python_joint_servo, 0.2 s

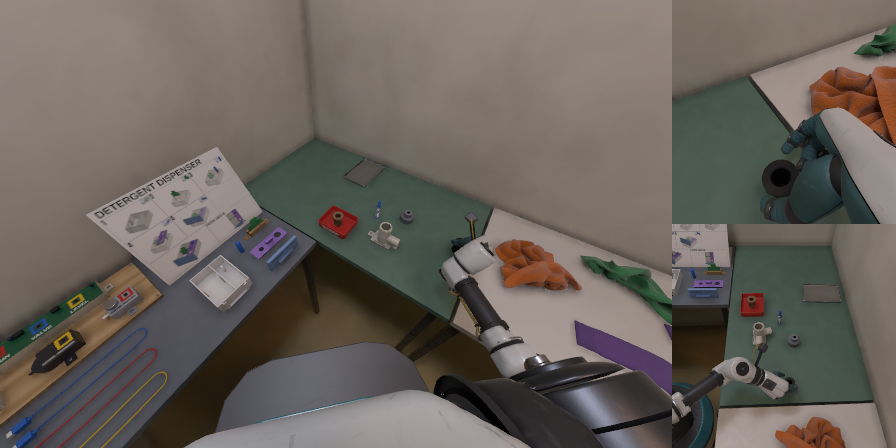R joints -6 33 87 -15 -53 125, 448 -543 70, 65 -2 -76, -4 -100 0, 32, tips 15 14 125, 15 79 126, 6 43 74, -10 41 65, -21 39 59. Torso joints 421. Base. Camera 69 -19 719, 63 -11 -77, -17 -98 0
arm.servo_j([-0.096, 0.583, 1.511, -0.270, -0.926, 2.179])
arm.gripper.move(0.032)
arm.move_thumb(0.015, 0.014, 0.125)
arm.move_index(0.015, 0.079, 0.126)
arm.move_middle(0.006, 0.043, 0.074)
arm.move_ring(-0.010, 0.041, 0.065)
arm.move_little(-0.021, 0.039, 0.059)
torso.move(0.421)
base.move(0.000, 0.000, 0.000)

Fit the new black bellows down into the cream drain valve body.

arm.servo_j([-0.086, 0.563, 1.466, -0.296, -0.890, 2.188])
arm.gripper.move(0.031)
arm.move_thumb(0.015, 0.013, 0.125)
arm.move_index(0.015, 0.081, 0.126)
arm.move_middle(0.006, 0.043, 0.075)
arm.move_ring(-0.010, 0.041, 0.066)
arm.move_little(-0.021, 0.039, 0.060)
